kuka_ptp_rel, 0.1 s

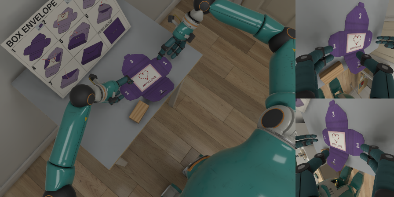R joints 61 76 -23 94 115 -78 120, 524 -250 866, 4 67 -74, -7 -74 -67, 72, tips 0 -45 145, 12 44 147, -12 44 146. L joints 93 43 -51 90 -86 73 -33, 538 -39 865, -4 -58 -81, -7 -81 59, 53, tips 0 36 145, 12 -34 146, -12 -34 146. Torso joints 373. Base. Camera 258 115 1748, 21 -21 -96, -70 -71 0

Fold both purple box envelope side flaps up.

R: PTP_REL {A1 0.00, A2 0.01, A3 0.00, A4 0.06, A5 -0.01, A6 0.02, A7 0.05}
R: GRIP(72.3)
L: PTP_REL {A1 -0.31, A2 0.04, A3 -0.09, A4 0.11, A5 -0.20, A6 -0.31, A7 -0.14}
L: GRIP(52.8)
